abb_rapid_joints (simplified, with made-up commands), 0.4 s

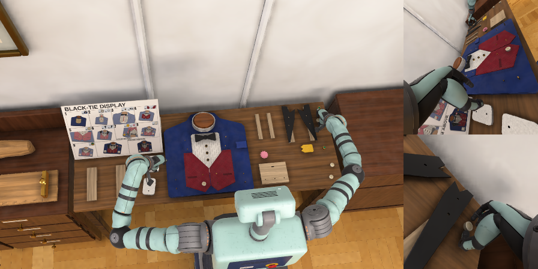R joints 53 61 -57 54 91 -39 12, 623 -469 861, 5 0 -100, 100 0 5, 17, tips 14 18 91, 14 60 92, 5 37 62. L joints 10 63 10 116 117 -97 4, 398 340 1001, 0 0 -100, -61 79 0, 21, tips 13 -16 105, 13 -62 106, 6 -36 62. Torso joints 281. Base. Camera -231 279 2761, 40 -7 -91, -11 -99 3
T_ROB_R: MoveAbsJ [52.6,60.9,-56.7,53.9,91.2,-38.6,12.2], v10, fine, tool0;
T_ROB_R: g_MoveTo 17.3;
T_ROB_R: Set_thumb [14.4,18.5,91.1];
T_ROB_R: Set_index [13.8,59.9,91.9];
T_ROB_R: Set_middle [5.3,36.7,62.1];
T_ROB_L: MoveAbsJ [10.5,63.1,9.7,116.5,117.2,-97.2,3.8], v10, fine, tool0;
T_ROB_L: g_MoveTo 20.9;
T_ROB_L: Set_thumb [12.6,-15.7,104.6];
T_ROB_L: Set_index [12.9,-62.2,105.8];
T_ROB_L: Set_middle [5.6,-36.3,61.9];
Set_torso [281.1];
Set_base [0.0,0.0,0.0];

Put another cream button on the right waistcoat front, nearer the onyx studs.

T_ROB_R: MoveAbsJ [52.5,60.4,-56.6,53.2,91.3,-38.4,11.7], v10, fine, tool0;
T_ROB_R: g_MoveTo 15.3;
T_ROB_R: Set_thumb [14.2,21.4,90.2];
T_ROB_R: Set_index [14.3,57.5,91.8];
T_ROB_R: Set_middle [5.3,36.7,61.9];
T_ROB_L: g_MoveTo 21.1;
T_ROB_L: Set_thumb [12.4,-15.8,104.7];
T_ROB_L: Set_middle [5.6,-36.4,62.0];
Set_base [0.0,0.2,0.0];
